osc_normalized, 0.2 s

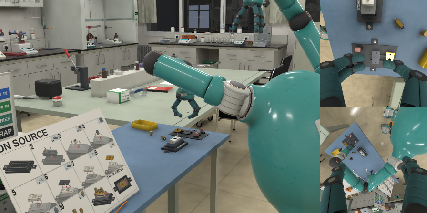R 283 64 507, -3 26 -97, -99 -14 -1, 126, tips 0 -75 146, 12 74 147, -12 74 147. L 505 225 92, -4 -1 -100, 77 64 -4, 35, tips 0 27 129, 12 -26 130, -12 -25 131. Base. Camera -1019 911 567, 91 -33 -24, -35 -94 -1

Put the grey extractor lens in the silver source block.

[0.000, 0.000, 0.000, 0.000, 0.000, 0.000, -1.00, 0.000, 0.000, 0.000, 0.000, 0.000, 0.000, 0.000, 0.000, 0.000, 0.096, -0.087, -0.117, 0.006, -0.016, 0.000, 0.44, 0.000, 0.000, 0.000, 0.000, 0.000, 0.000, 0.000, 0.000, 0.000, 0.000, 0.000, 0.000]
